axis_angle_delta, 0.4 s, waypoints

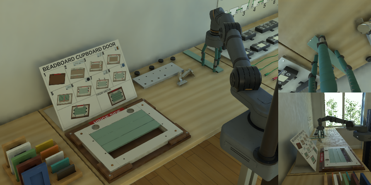R 638 -319 797, 0 0 -100, 1 100 0, 83. Base. Camera -551 1122 1906, 64 -50 -58, -62 -79 0

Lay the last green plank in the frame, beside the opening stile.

position: 0.0 0.0 0.0; rotation: -0.51 -0.36 0.78 0.1; gripper: 5.3
base: 0.0 -0.1 0.0
